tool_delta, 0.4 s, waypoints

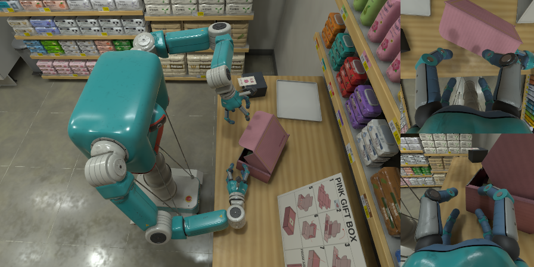R 114 970 438, 11 18 98, 69 69 -21, 50, tips 0 -31 123, 34 0 124, 0 32 123, -32 0 123. L 122 785 595, 41 91 -5, 57 -30 -76, 72, tips 0 43 123, 42 0 123, 0 -42 123, -43 0 123. Base. Camera 1891, -4 84 54, 100 5 0

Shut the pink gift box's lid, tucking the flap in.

R495499499499497503501t500500500i464500483m500500500r500500500 L550480513487493532476t500487500i487500500m500513500r513500500
